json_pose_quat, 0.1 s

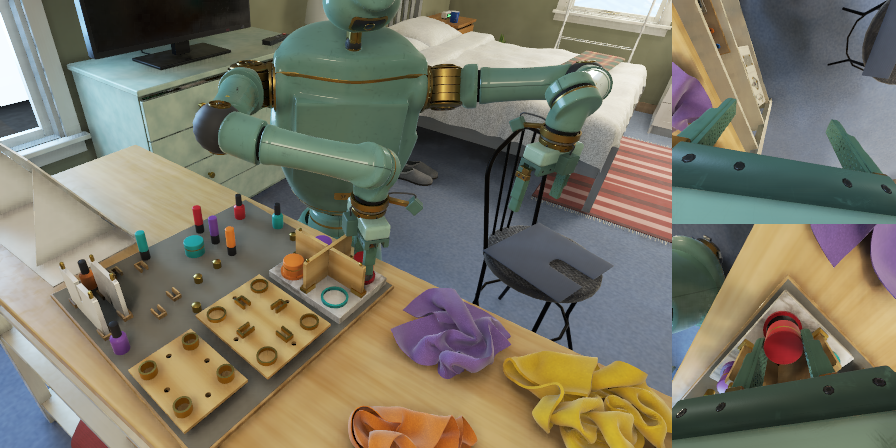R 535 -13 70, 1 0 -100, 99 17 1, 41. L 477 344 174, 0 0 -100, -38 92 0, 110. Camera 1190 -162 634, -81 11 -58, 10 99 5
{"right": {"position": [0.535, -0.013, 0.070], "rotation": [0.003, 0.644, 0.765, 0.003], "gripper": 0.041}, "left": {"position": [0.477, 0.344, 0.174], "rotation": [0.001, 0.196, -0.981, 0.000], "gripper": 0.110}}

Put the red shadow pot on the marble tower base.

{"right": {"position": [0.535, -0.013, 0.062], "rotation": [0.003, 0.645, 0.765, 0.002], "gripper": 0.031}, "left": {"rotation": [0.000, 0.197, -0.980, 0.000]}}
